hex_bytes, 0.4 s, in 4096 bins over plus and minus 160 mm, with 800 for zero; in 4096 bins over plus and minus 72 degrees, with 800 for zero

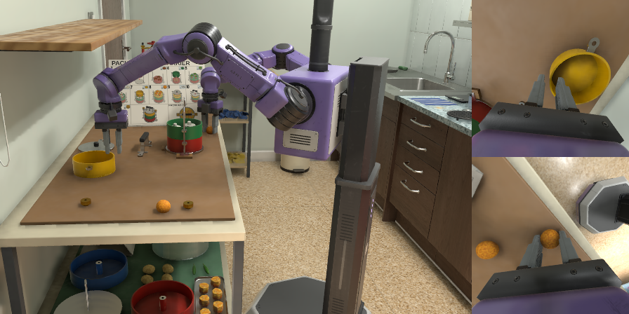R -94 507 1792, 0 100 0, 91 0 -42, 35. L -375 455 1353, 0 100 1, -99 0 -12, 25. Base. Camera 536, 1 33 94, 100 -2 0

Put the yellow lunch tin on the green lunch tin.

800800800800800800A2480480583F800800800BCD800800800
